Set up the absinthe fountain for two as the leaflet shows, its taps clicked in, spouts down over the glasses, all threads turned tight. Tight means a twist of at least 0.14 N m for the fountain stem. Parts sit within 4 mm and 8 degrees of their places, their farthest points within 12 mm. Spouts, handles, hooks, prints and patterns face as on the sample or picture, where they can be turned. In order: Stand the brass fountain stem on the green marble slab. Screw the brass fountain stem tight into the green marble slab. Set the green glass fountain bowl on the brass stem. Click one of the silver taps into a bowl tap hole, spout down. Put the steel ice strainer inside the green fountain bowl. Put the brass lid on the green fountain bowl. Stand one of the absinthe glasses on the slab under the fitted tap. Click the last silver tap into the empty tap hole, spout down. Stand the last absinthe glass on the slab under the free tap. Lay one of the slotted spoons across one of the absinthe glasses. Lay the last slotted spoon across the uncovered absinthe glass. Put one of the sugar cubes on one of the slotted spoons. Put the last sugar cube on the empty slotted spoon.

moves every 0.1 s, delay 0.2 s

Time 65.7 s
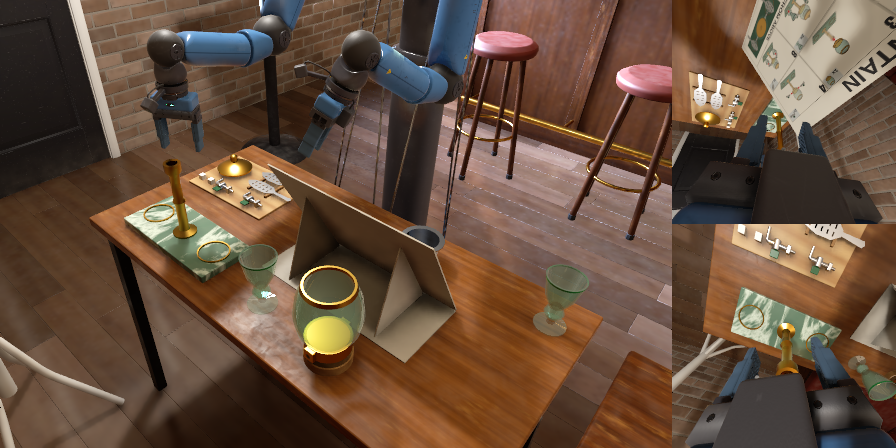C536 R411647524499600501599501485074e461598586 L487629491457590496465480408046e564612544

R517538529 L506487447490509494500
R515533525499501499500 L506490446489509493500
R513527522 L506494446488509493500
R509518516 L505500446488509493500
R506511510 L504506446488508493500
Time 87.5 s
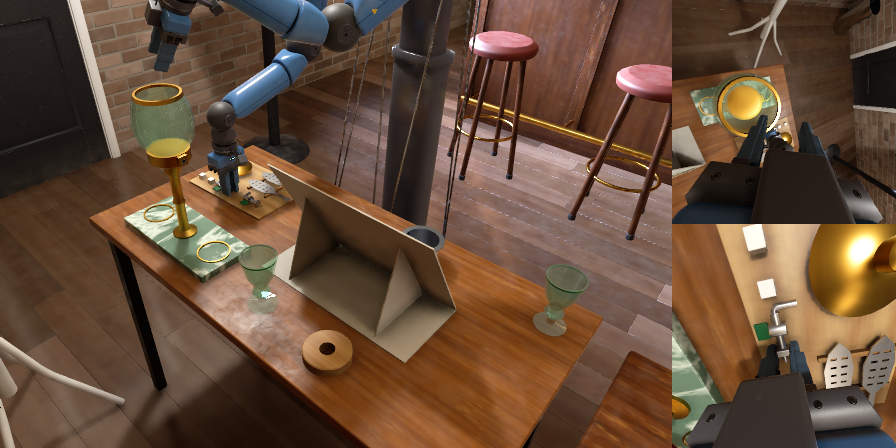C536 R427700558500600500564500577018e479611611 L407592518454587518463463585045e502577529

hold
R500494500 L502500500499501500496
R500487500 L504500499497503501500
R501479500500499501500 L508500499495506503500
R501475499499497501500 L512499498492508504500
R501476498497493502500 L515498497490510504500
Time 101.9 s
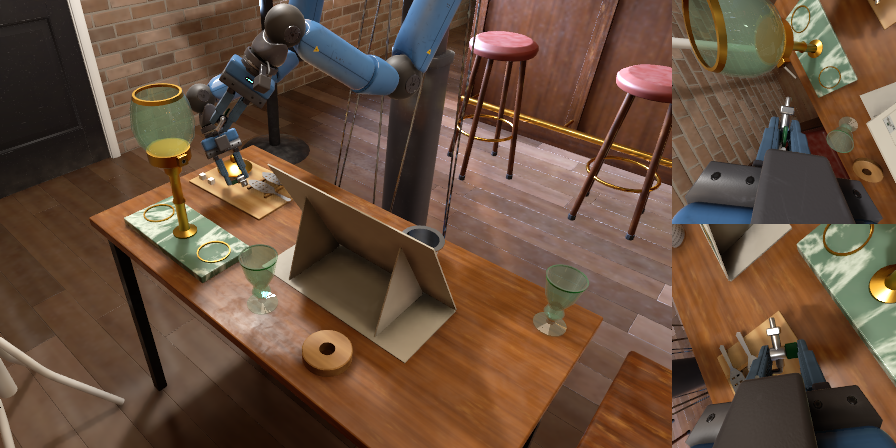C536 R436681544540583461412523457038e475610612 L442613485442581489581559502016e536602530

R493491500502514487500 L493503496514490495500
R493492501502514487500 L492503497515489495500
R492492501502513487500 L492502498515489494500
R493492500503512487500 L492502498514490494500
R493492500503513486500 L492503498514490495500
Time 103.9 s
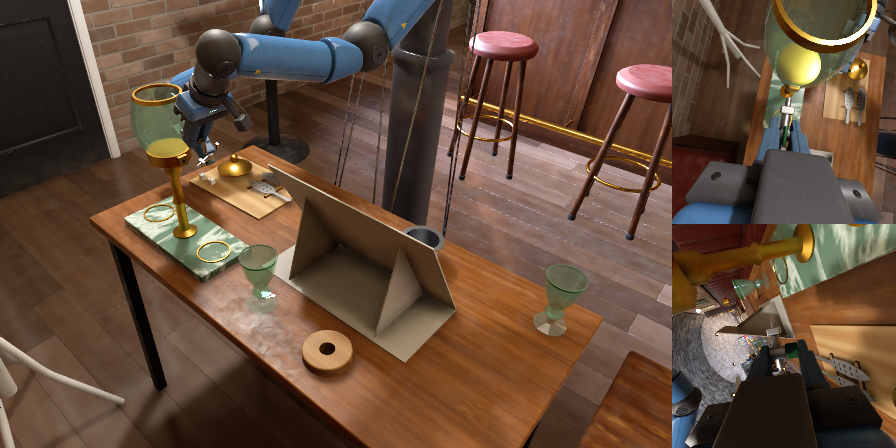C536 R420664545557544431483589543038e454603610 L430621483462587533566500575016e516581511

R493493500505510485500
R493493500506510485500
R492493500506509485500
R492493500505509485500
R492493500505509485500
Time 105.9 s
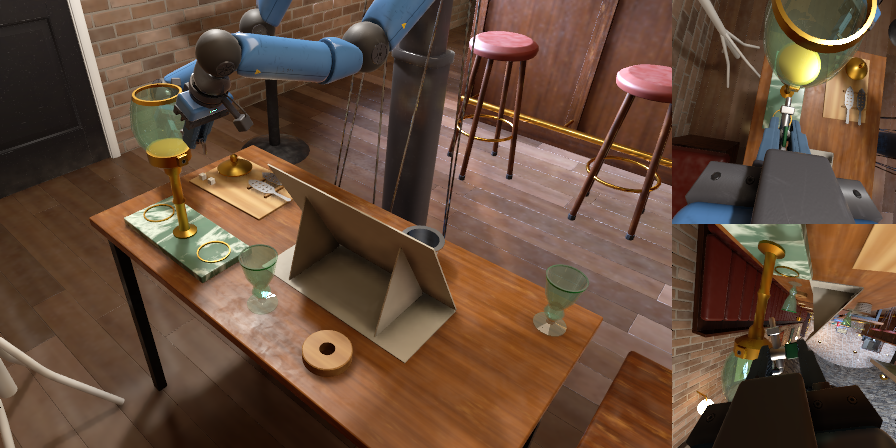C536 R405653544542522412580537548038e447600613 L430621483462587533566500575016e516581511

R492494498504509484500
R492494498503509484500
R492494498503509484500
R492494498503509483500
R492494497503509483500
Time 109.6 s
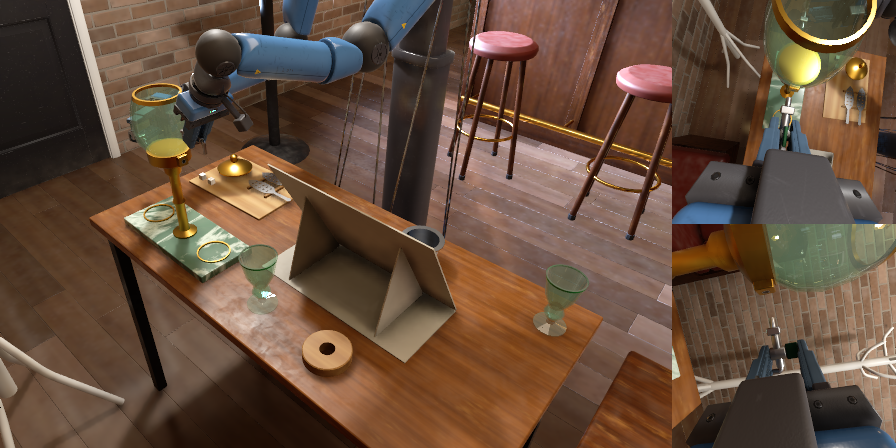C536 R380639529463500407500400500038e470609614 L430621483462587533566500575016e516581511

L502522505500502500500
R501499500 L502531507500503500500
R504499497 L502537508500503500500
R508500495 L501536508500502500500
R512500493 L497527509500502500500
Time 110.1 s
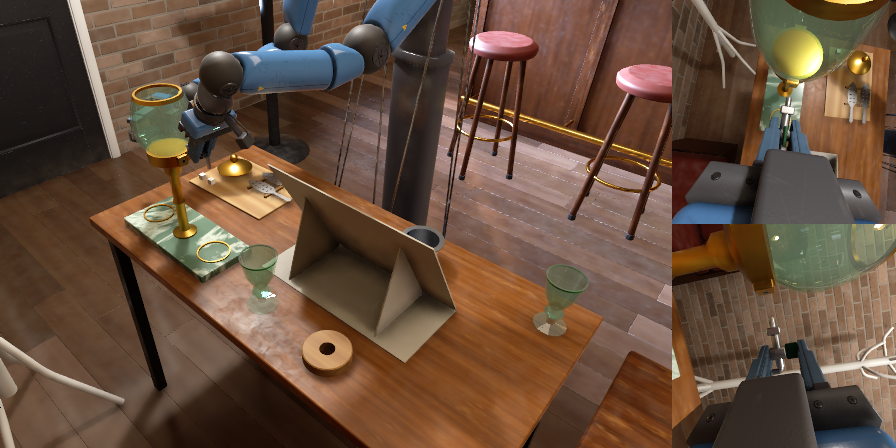C536 R381638529463500407500400500038e470609614 L430632485464587534569500573016e516582512

R514500491 L493516510
R512499492500500500500 L492506510
R509500495 L492501508
R507499495 L493499507
R505499495 L494499506
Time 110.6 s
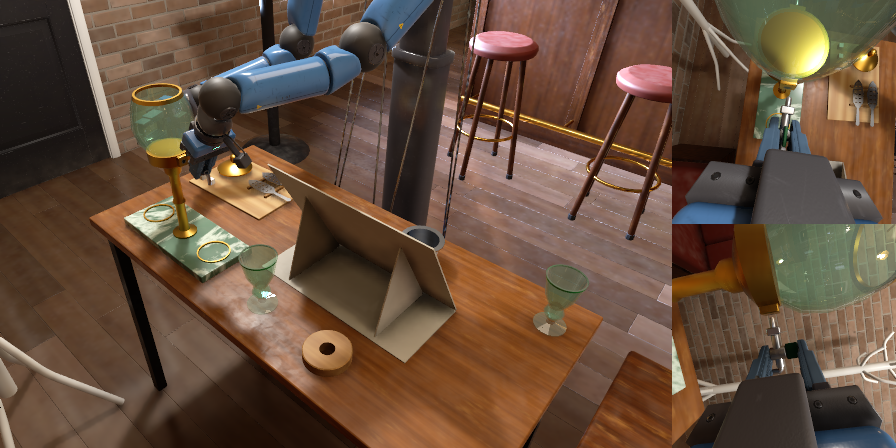C536 R387639525463500407500400500038e474610615 L428643490465587535570500571016e515582513

R504500496 L495500504
R504500497 L497500503
L498499502
L498499502
hold
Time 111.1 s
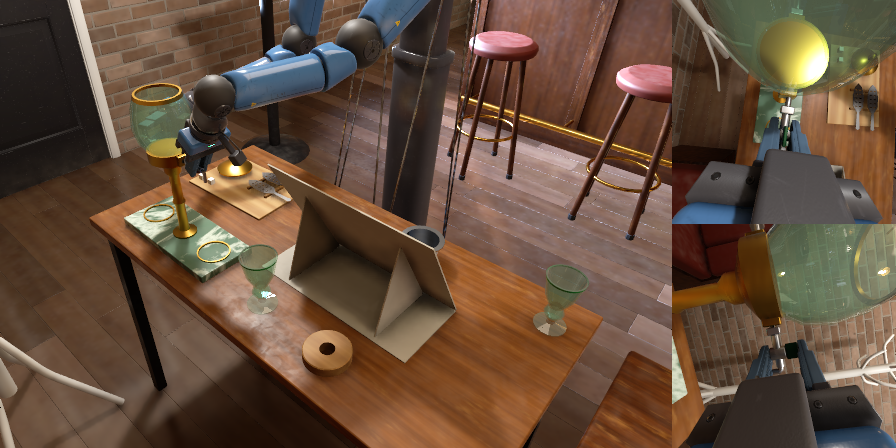C536 R389639523463500407500400500038e476611615 L425643492465587535570500571016e513580514

hold
R502500499 L497499503
R503500497 L496499505
R504500496 L494499506
R506500494 L492499508
R507500493 L491499509
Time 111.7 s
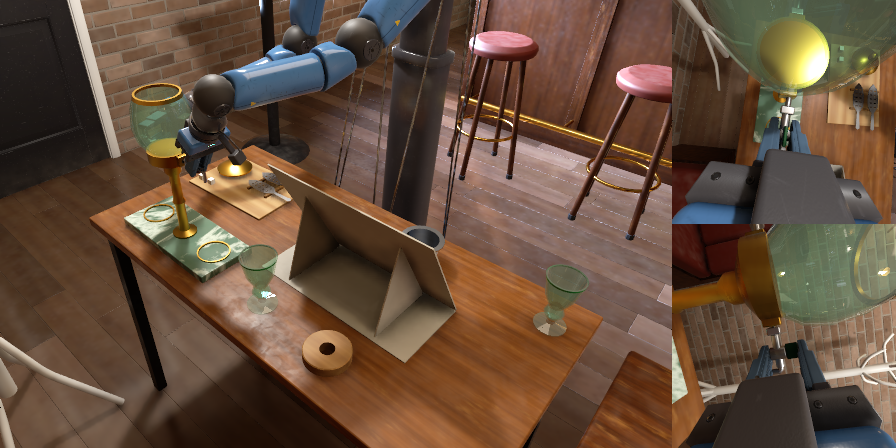C536 R389639523462500408500400500038e476611615 L425643492465587534570500571016e512580514

R508500492 L490499511
R509500491 L489499512
R510500492 L490499513
hold
hold
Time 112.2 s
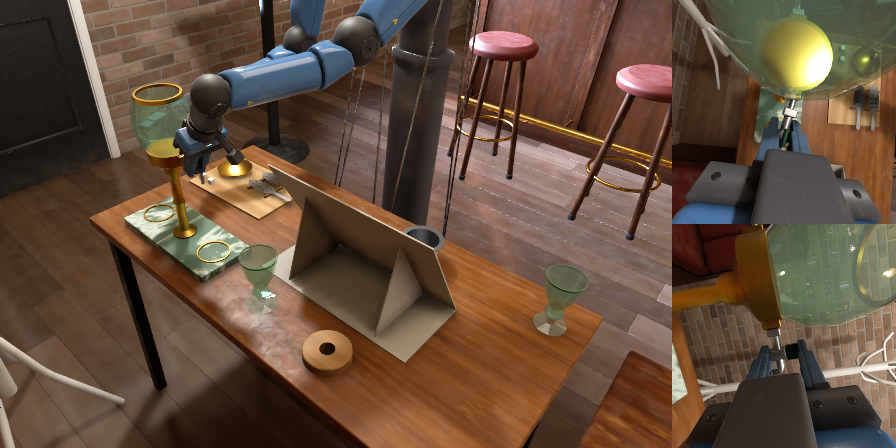C536 R389639522460500408500400500038e477611615 L424643492466588534570499571017e511579514

hold
R508500496 L494497509
R506500498 L497497506
R504499500 L500497504
R502499502501497500500 L502497502
R501499502 L503497501
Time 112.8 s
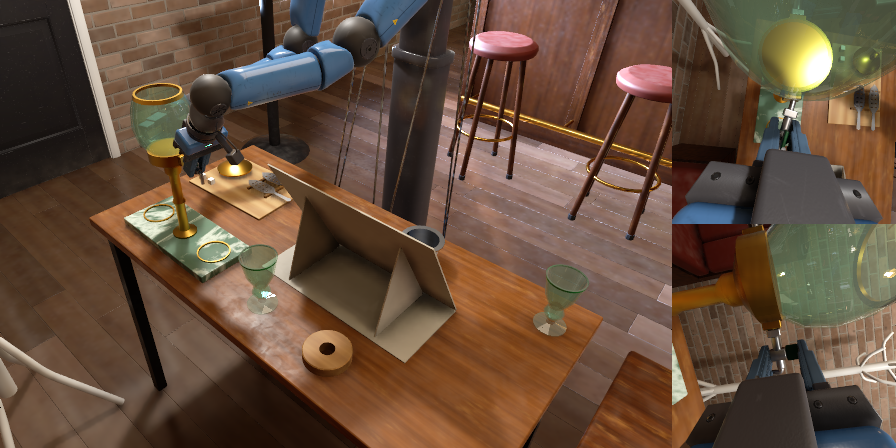C536 R389639522461500408500400500038e477611615 L424643492466588534570500571016e512579514

hold
hold
R500500502
hold
hold
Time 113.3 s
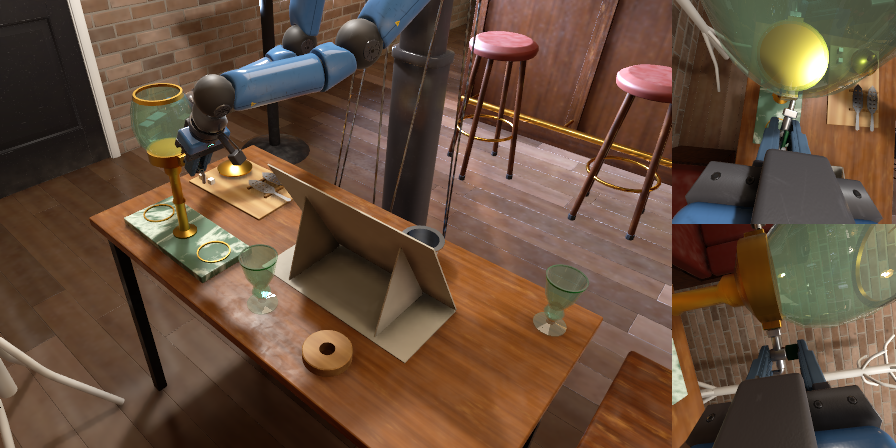C536 R390639522462500407500400500038e476611615 L425643493465587535570500571016e513580514

R502500501 L499499502
R503500499 L497499503
R505500498 L496499504
R507500496 L495499505
R508500494 L493499507
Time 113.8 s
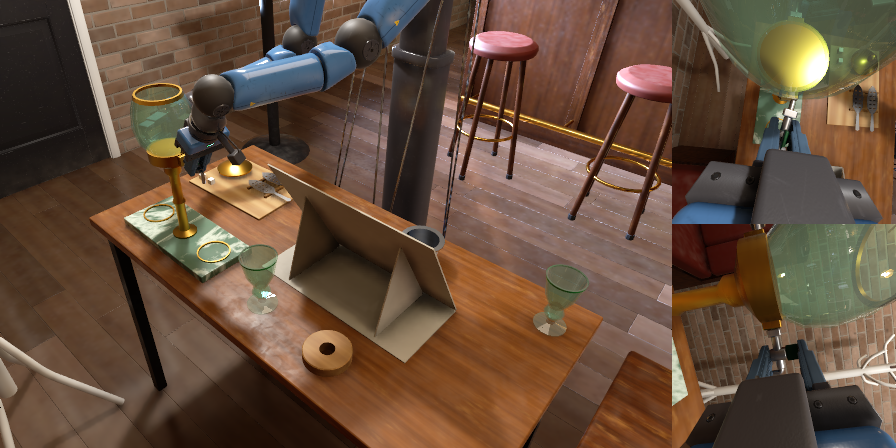C536 R390639522462500407500400500038e476611615 L425643493465587535570500571016e512580514

R509500493 L492499509
R510500491 L491499510
R511500491 L490500511
hold
R509500492
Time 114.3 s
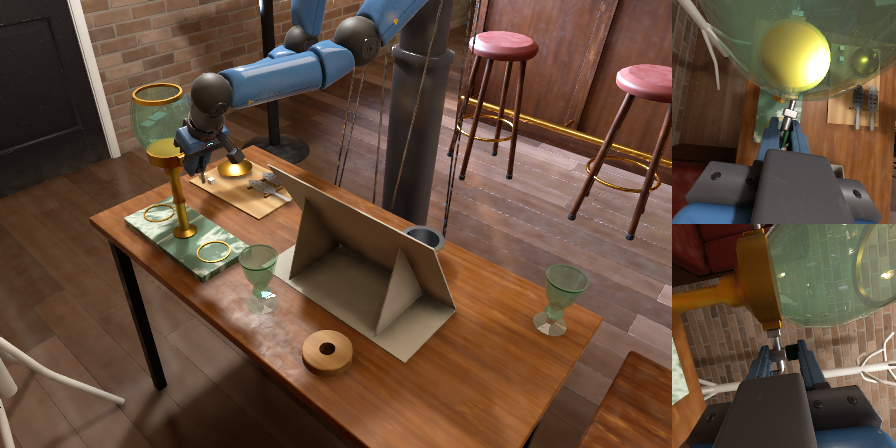C536 R390639522460500409500400500039e477611615 L425643493466588534570499571016e512579514

L491498510
hold
hold
R507500494 L494498508
R505500497 L496498505
R503500499 L499498502
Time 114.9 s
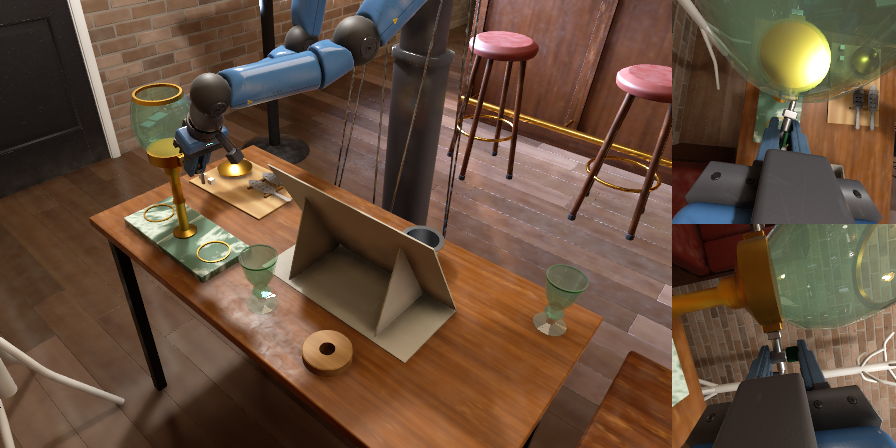C536 R390639522460500408500400500038e478611615 L424643493467588534570499571016e511579514

R501500501 L501498500
R500500501 L502498499
hold
hold
hold
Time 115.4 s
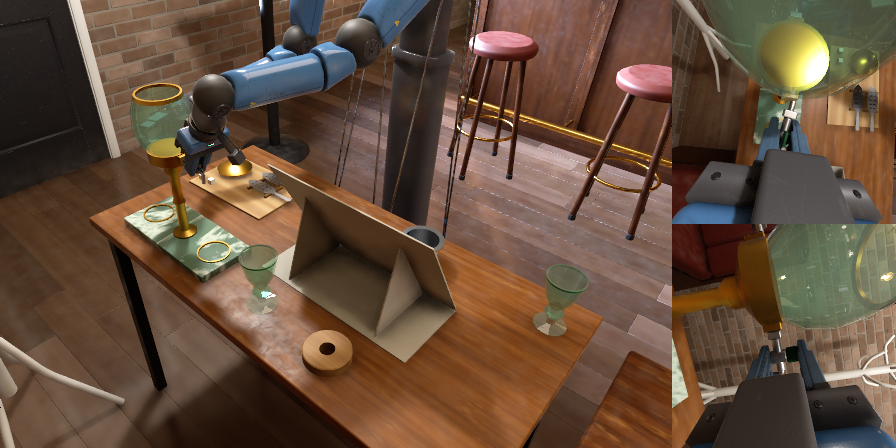C536 R390639521463500407500400500038e476611615 L425643493465587535570500571016e513580514

R501500500 L499500502
R503500499 L498500503
R505500498 L496499504
R506500496 L495499504
R508500494 L493499507
R510500492 L492499509
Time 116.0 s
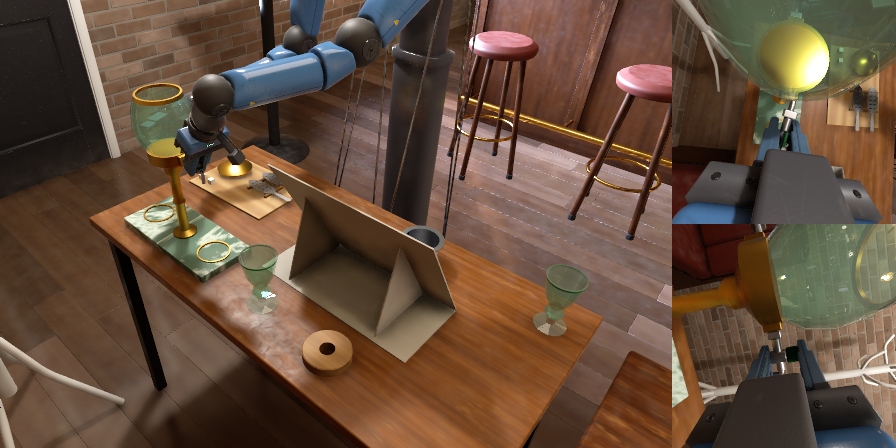C536 R390639522462500408500400500038e477611615 L425643493465587535570500571016e512580514

R511500490 L490499510
R511500490
R508500493 L492499509
R505500496 L495499506
R502500498 L498499503
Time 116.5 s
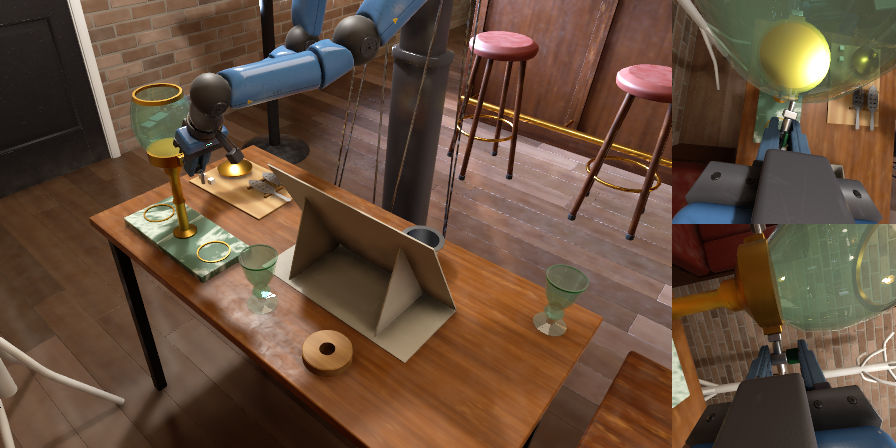C536 R391639521459500409500400500038e478611615 L424643493466588534570499571016e511579514

R500500501 L500498501
L501498500
L501499500
hold
hold
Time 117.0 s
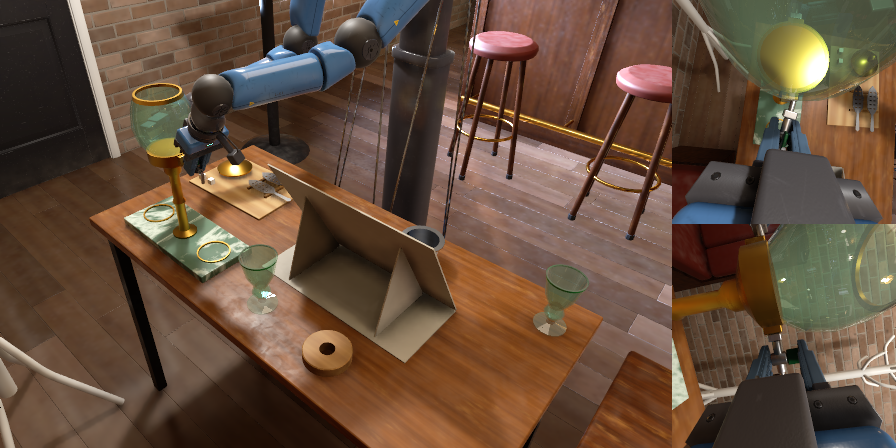C536 R391639521463500407500400500038e477611615 L424643493465587535570500571016e512580514

hold
hold
hold
L500499501
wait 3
R500500502 L500499500500501500500
R501500503501501500500
L500499500500501500500
hold
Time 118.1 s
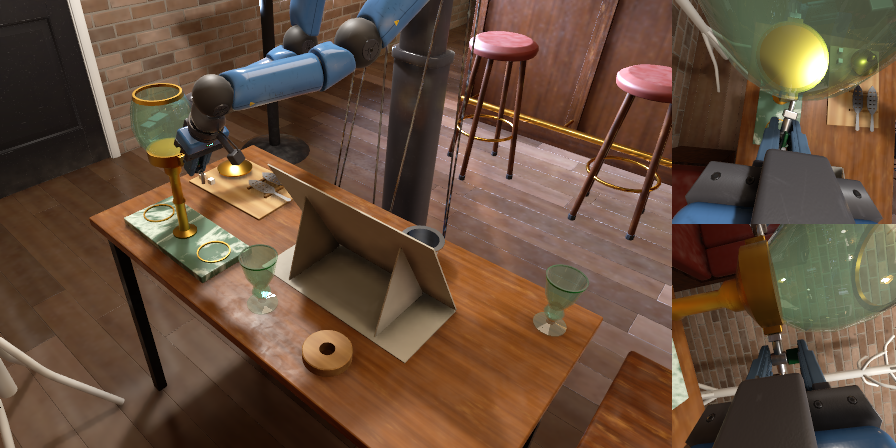C536 R391639521463500407500400500038e476611615 L424643493465587535571500571016e512580514

hold
hold
R500500502500500500524 L500499501500500500525
hold
hold
hold
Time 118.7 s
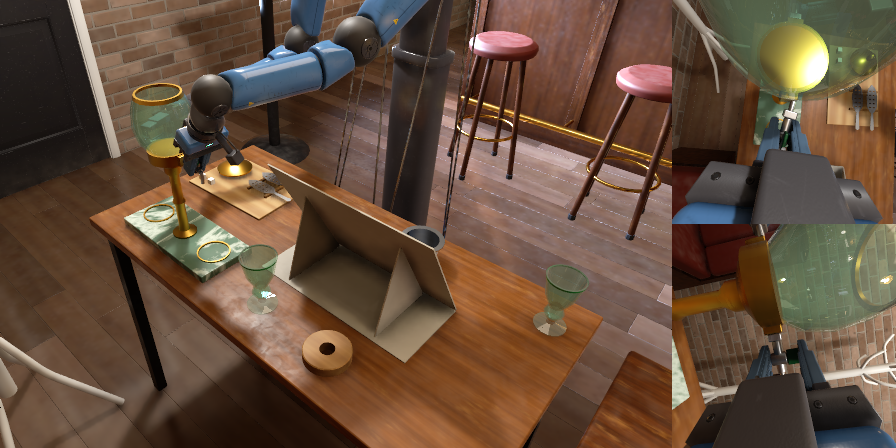C536 R391639521461500408500400501038e477611615 L424643493465587536571500570016e512579514

hold
L500500500
hold
hold
hold
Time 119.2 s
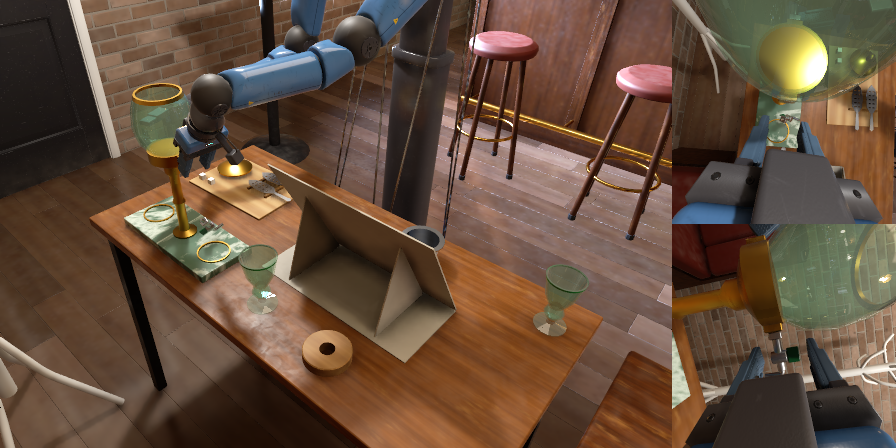C536 R391639522462500408500400500062e477611615 L424642493465587536571500570041e512579514

R500499500
hold
hold
hold
R501500503 L502495498
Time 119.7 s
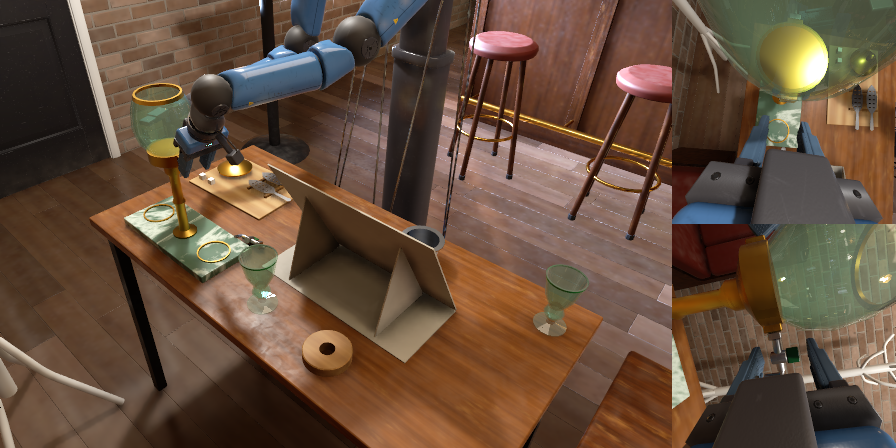C536 R391639522462500408500400500062e477611615 L424642493465587536571500570041e512579514

R503500507 L505489496
R506499514 L508481492
R509499519 L511473490
R510500521 L513473491500497500500
R509499520 L515478495500493499500
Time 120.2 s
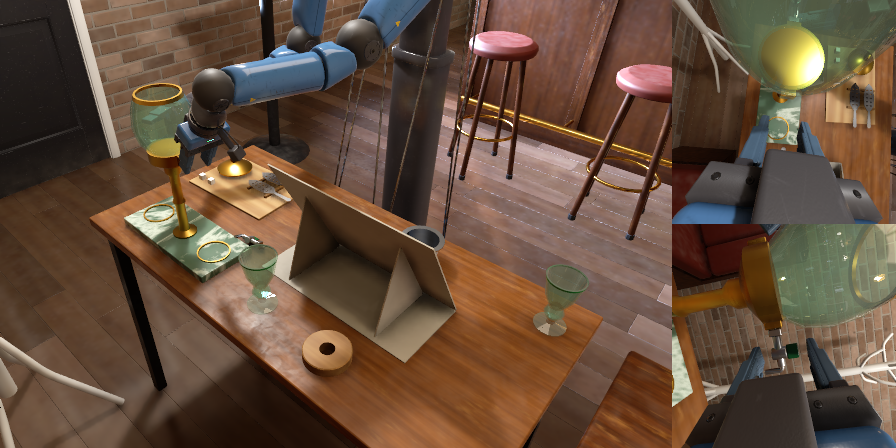C536 R392639525462500408500400500062e480611617 L426638491465587536571500570041e513580514

R507499516 L519484502499488498500
R504500510 L523490509499484498500
L525495513499483497500
L525498514499483497500
L526500515499482498500
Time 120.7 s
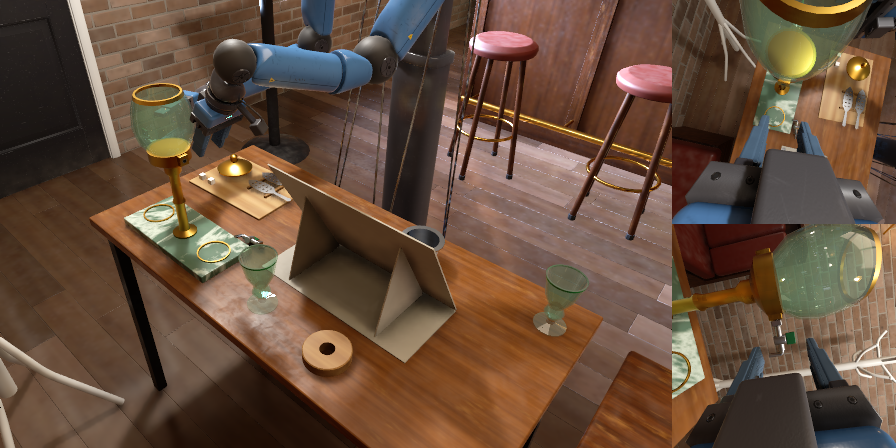C536 R396639534462500408500400500062e486612622 L436627490461588528558500581041e523591518

L527502515499482498500
L528503515499483498500
L530504515500483497500
L531505515500483498500
L532506515499482498500
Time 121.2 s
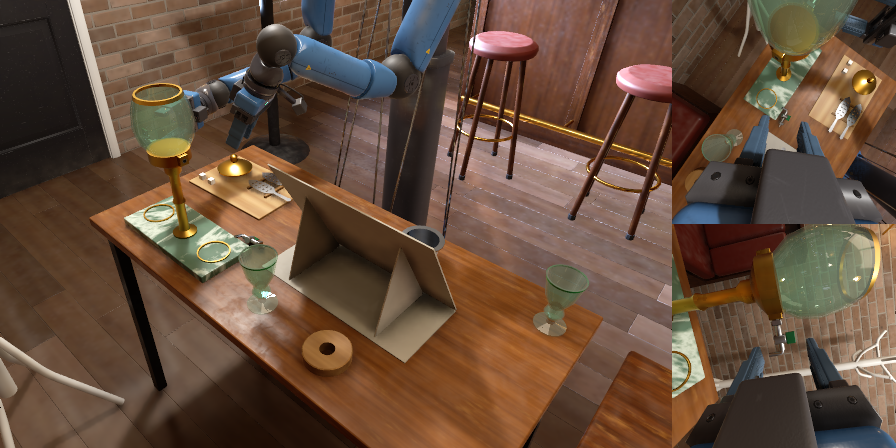C536 R396639534462500408500400500062e486612622 L451627498458590512528500596041e538603531

L534508514499482498500
L536510513500483498500
L538512512500483498500
L540513511500482499500
L541515510500482499500
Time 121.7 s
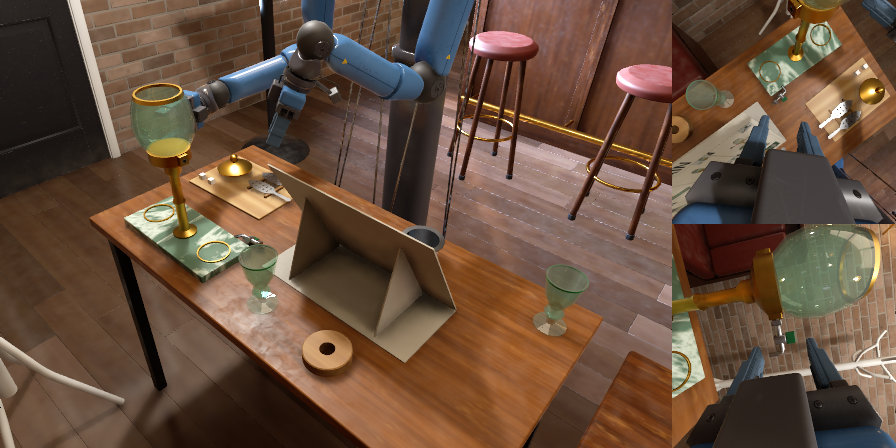C536 R396639534462500408500400500062e486612622 L469631506460592497494500600041e556611543

L542516509501483499500
L539513509501485499500
L533510509500488499500
L523506507500492499500
L514503504500495499500
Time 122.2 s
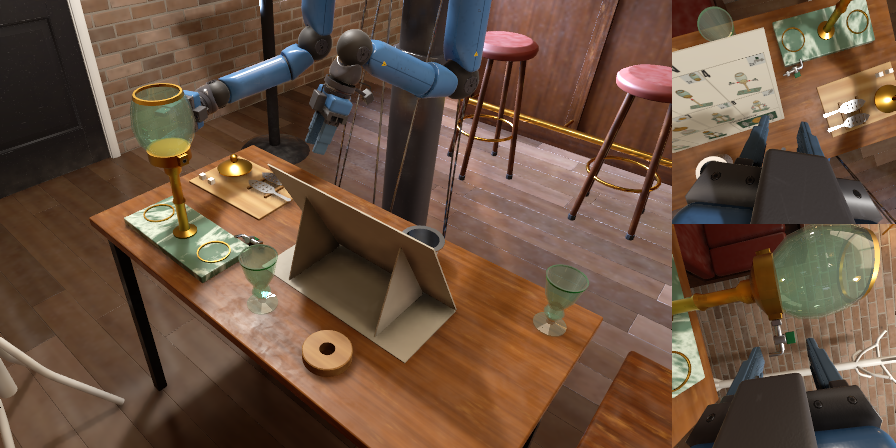C536 R396639534462500408500400500062e486612622 L491639511465592485462500592041e578612555

R500500500 L507502502
L502501500501499500500
L500500500
L500500500500500500500
B500500499
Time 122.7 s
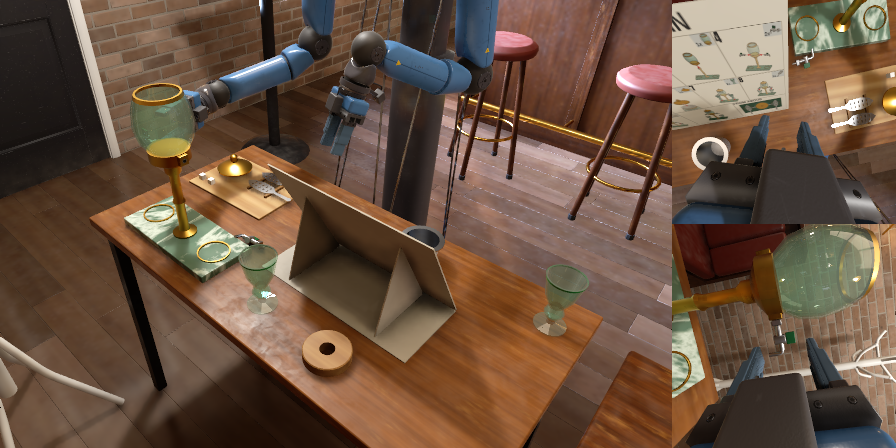C536 R396639534462500408500400500062e487612622 L499641513467593482453500589041e586611559

B498505491
B494515478
B491525463
B488534451
R505497499501500501500 B487539443
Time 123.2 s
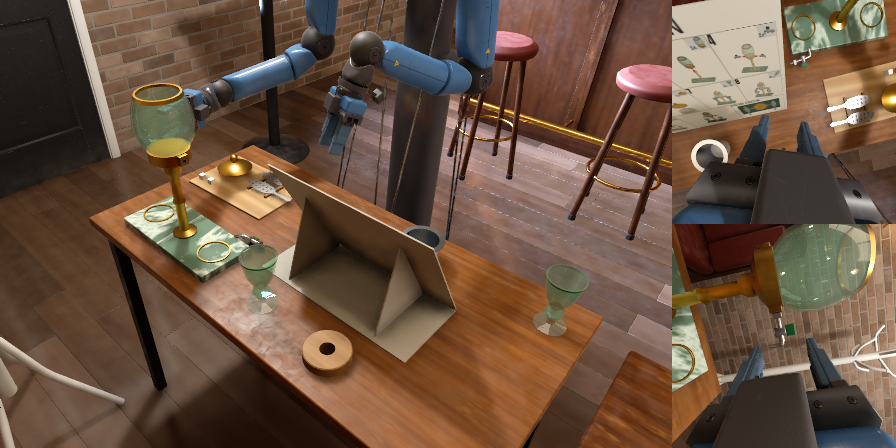C536 R396639540457500410499400500062e490612622 L498641514466593484458500591041e587611557

B486542439
B487541440
L498500500 B488537445
B490530454
B493521467
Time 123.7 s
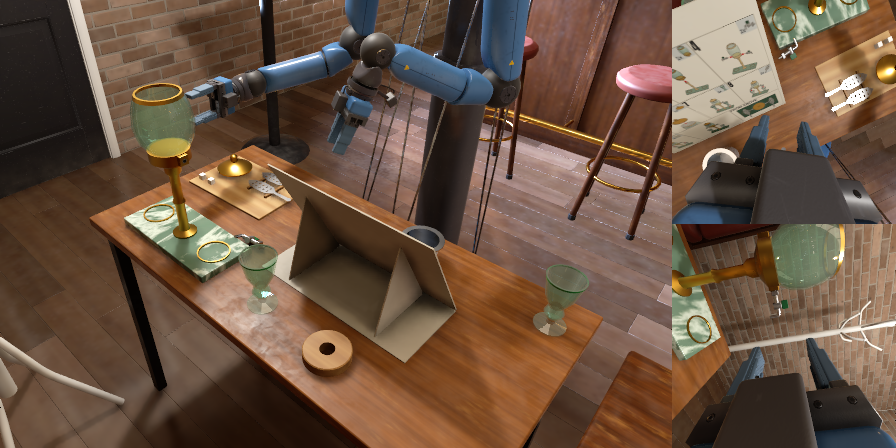C536 R408638563439500421500400499062e515612624 L502640516463593492478500598041e596611539

B496511482
hold
hold
hold
hold
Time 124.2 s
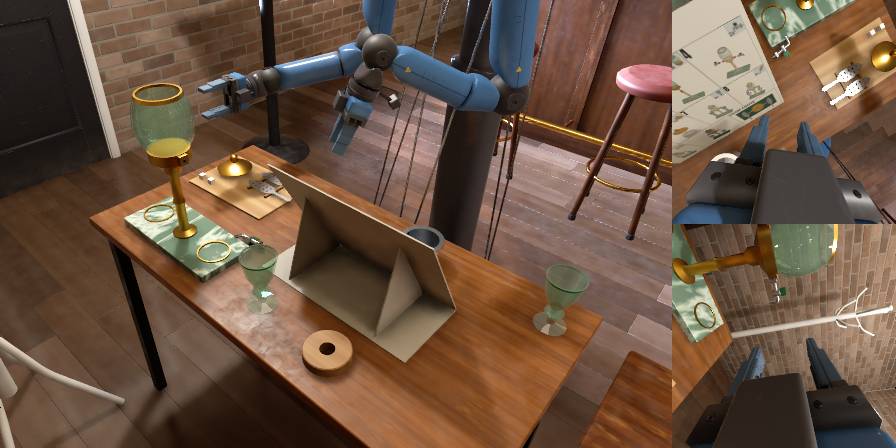C536 R413638571432500427500400499062e528612622 L502640516463593495487500599041e599611529

hold
hold
hold
hold
hold
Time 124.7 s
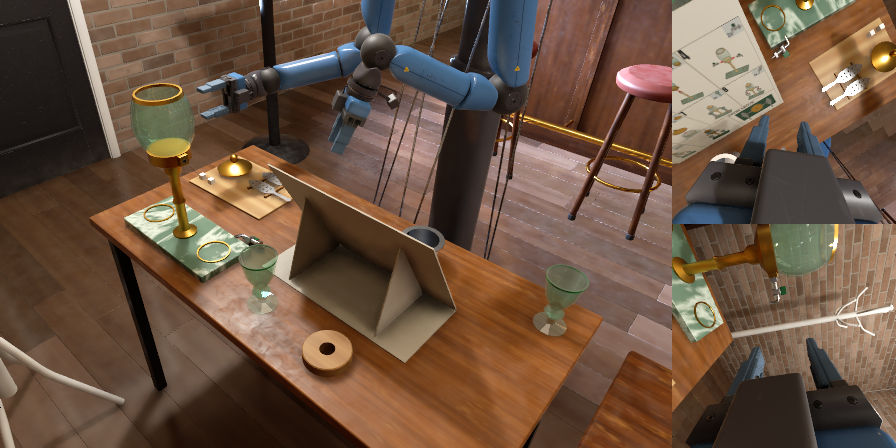C536 R412639572432500426500400499062e527612623 L501640517463593495487500599041e598611530

hold
L504502499500498500500
L510505497500496500500
L518510494500494500500
L525514492500491500500
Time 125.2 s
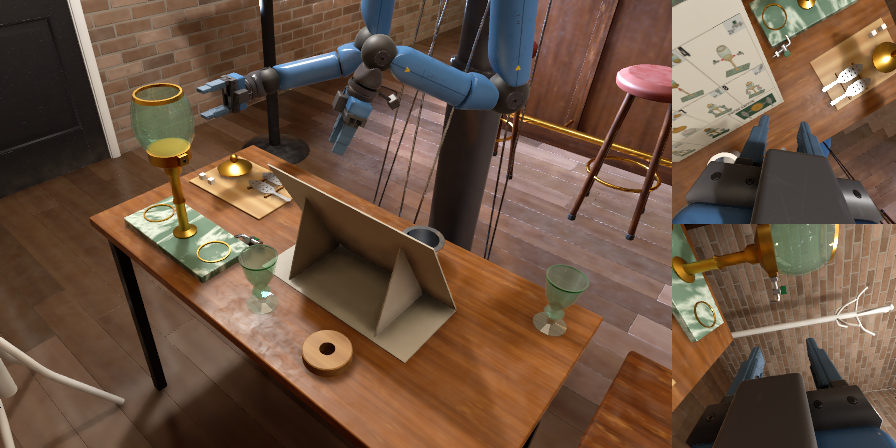C536 R412639572432500427500400499062e527612623 L502641517463593494485500599041e599611530

L533518491500487500500
L539520489500485500500
L543521488500484500500
L543522488500484500500
L543522488499484500500
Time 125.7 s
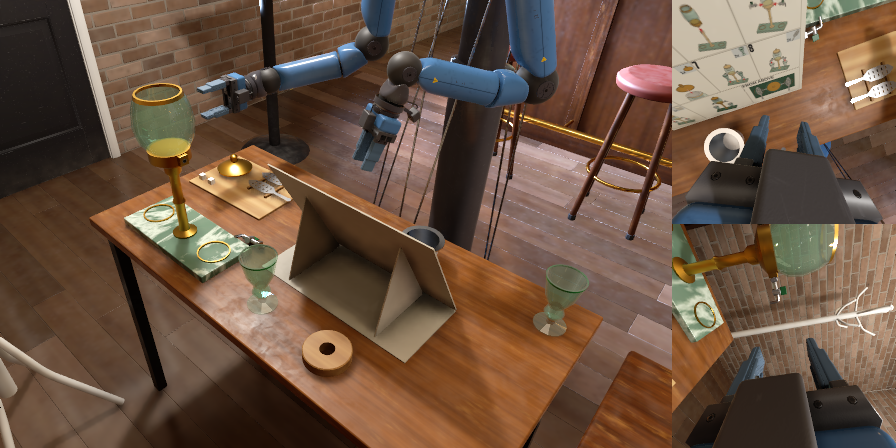C536 R412639572432500426500400499062e527612622 L520651511465593487463500593041e616606534

L543523488499484500500
L541524488500484500500
L538526488500484500500
L530526489500486500500
L520524491500489500500
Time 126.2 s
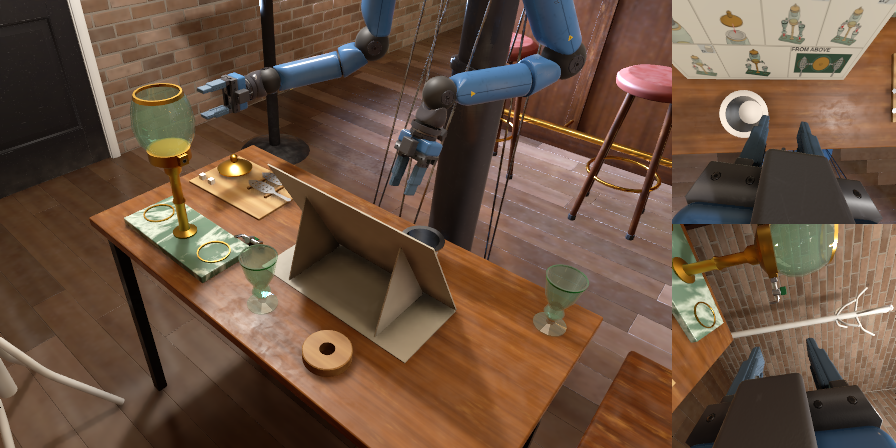C536 R412639572432500426500400499062e527612622 L543664505471593477437500577041e633595545

L510519494500492500500
L503512496500495500500
L500506497
hold
hold
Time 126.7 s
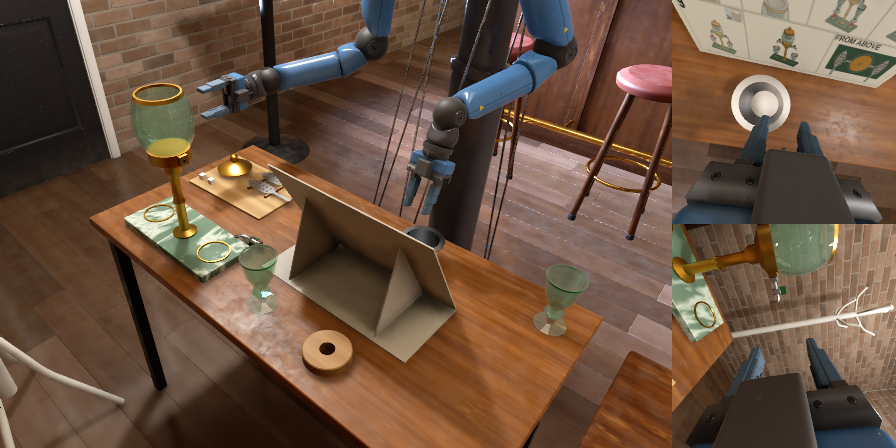C536 R412639572432500427500400499062e527612623 L550674501475593472425499566041e631593555

hold
hold
hold
hold
L501500499
hold
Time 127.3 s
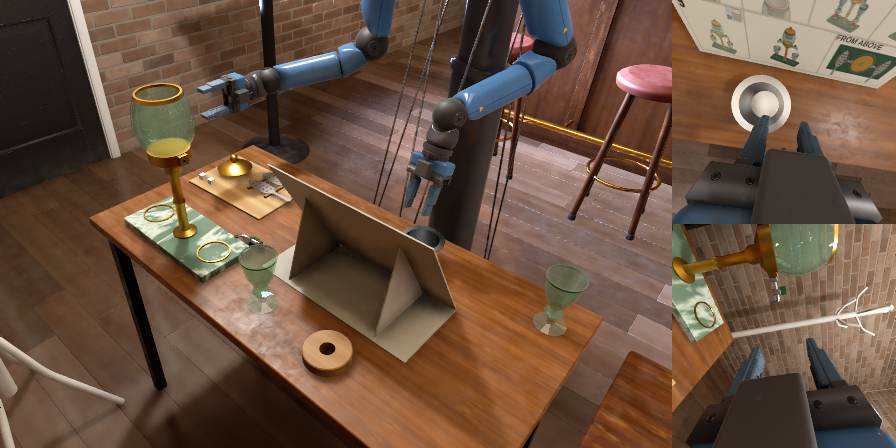C536 R412639572432500427500400499062e527612622 L550674501475593472425500566041e631594555

L500500500
hold
hold
L498504499
L496510498
L493518497499501499500
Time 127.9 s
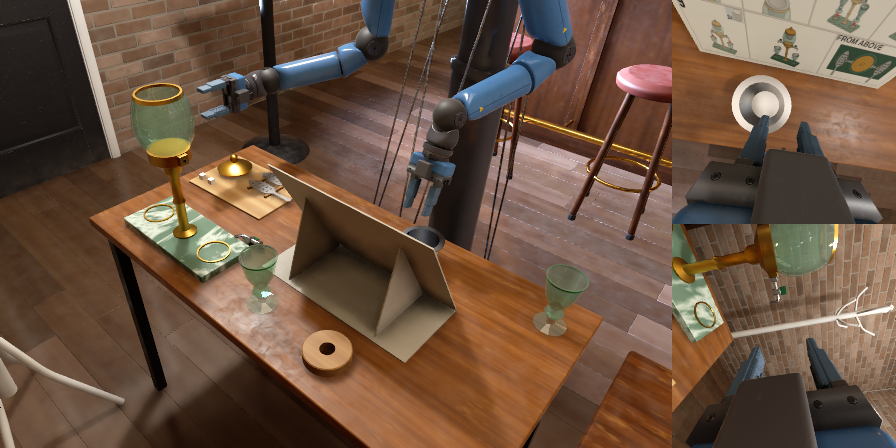C536 R412639572432500427500400499062e527612622 L551674501475593472425500566041e630594556

L491523495
L493522494
L495518494
L496513496
L497509498
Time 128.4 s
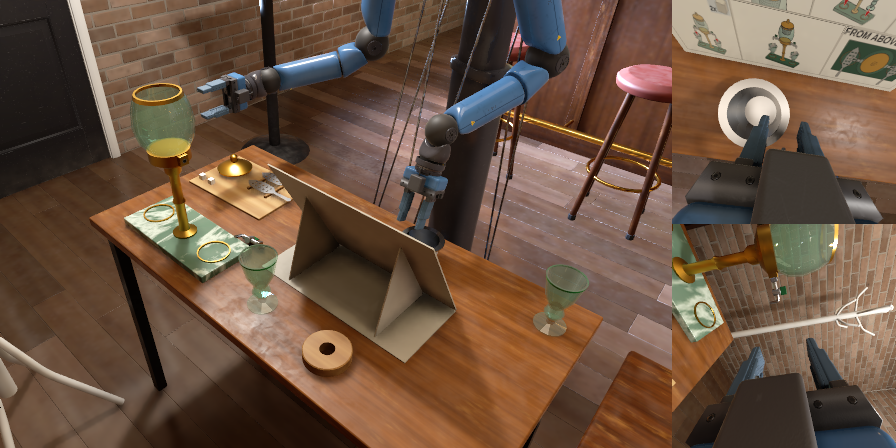C536 R412639572432500427500400499062e527612622 L547684499476593472426501567041e625598552

L499505499
hold
hold
L500499500500500500465
hold
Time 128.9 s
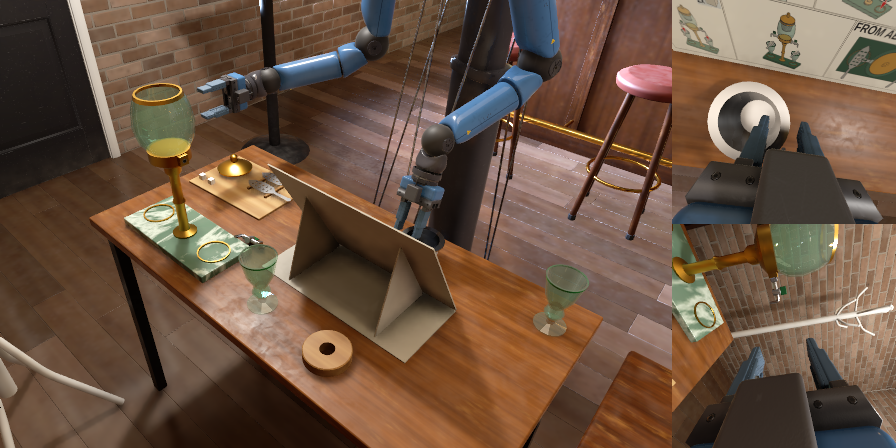C536 R412639572432500427500400499062e527612622 L546688497475593472426501567041e622600551

hold
hold
hold
hold
hold
hold
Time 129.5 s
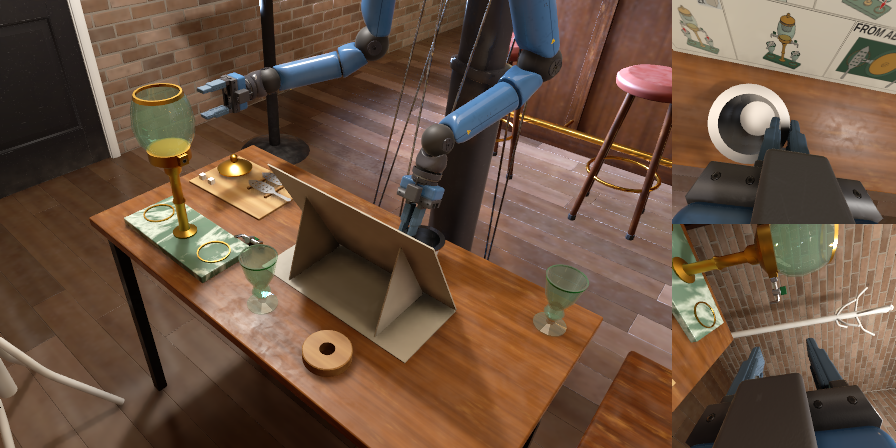C536 R412639572432500427500400499062e527612622 L546688497476593472426501567014e622600551

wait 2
L500495500
L500488500
L499477500500501501500
L495468500500502502500
L487461500499504503500
